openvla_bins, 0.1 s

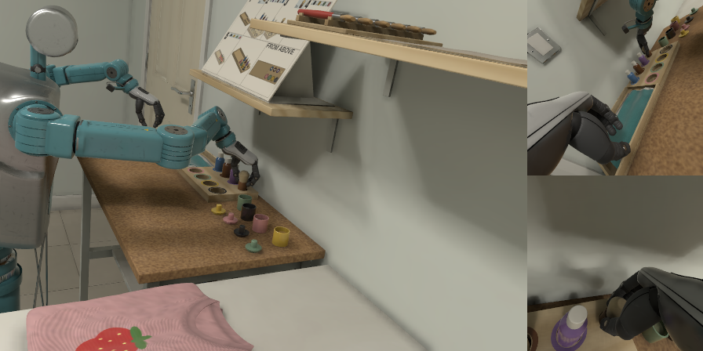R -62 13 1539, -7 84 54, 95 22 -22, 20, tips 15 28 124, 21 61 126, 4 65 125. L -414 -188 1764, 3 95 32, -100 2 3, 23, tips 15 -28 124, 21 -65 125, 4 -66 125. Base. Camera 563, 15 -94 -32

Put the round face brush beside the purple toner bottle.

128 130 129 128 128 128 15 128 128 128 128 128 128 128 128 128 128 128 128 128 128 128 61 128 128 128 128 128 128 128 128 128 128 128 128
